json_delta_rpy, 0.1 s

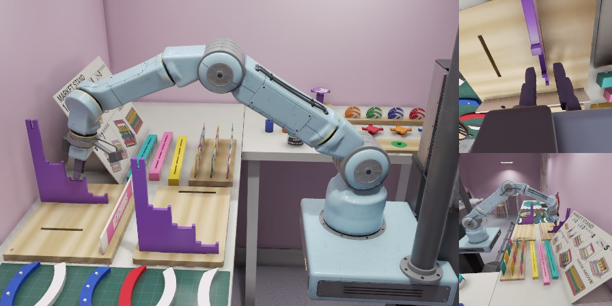R 751 26 930, 26 1 -97, 1 -100 0, 24. Base. Camera 308 1057 1498, 6 -90 -44, -100 -6 0

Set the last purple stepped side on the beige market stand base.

{"arm": {"position": {"x": -0.2, "y": -0.5, "z": -3.9}}}
